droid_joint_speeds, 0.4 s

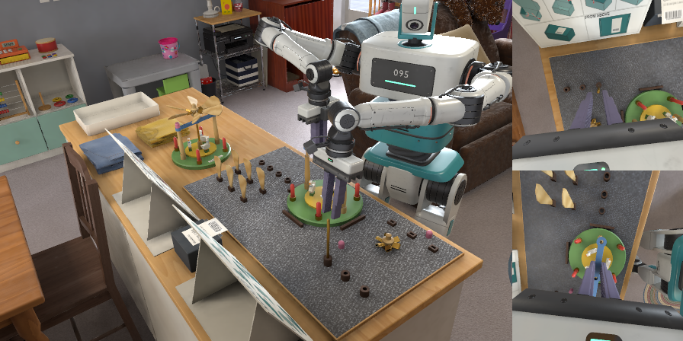R joints 121 38 -112 116 -70 77 -3, 389 -140 204, 2 0 -100, -96 26 -1, 13. L joints 98 6 -93 49 -86 87 28, 623 57 197, 12 -3 -99, -26 -97 0, 24. Torso joints 390. Base. Camera 1406 550 889, -62 -59 -52, -66 75 -7

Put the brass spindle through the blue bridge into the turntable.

[-0.05, -0.01, -0.03, 0.02, -0.06, -0.05, 0.02, 1.00, 0.00, 0.00, 0.00, 0.00, 0.00, 0.00, 0.00, 0.81, 0.000, 0.000, 0.000, 0.000]
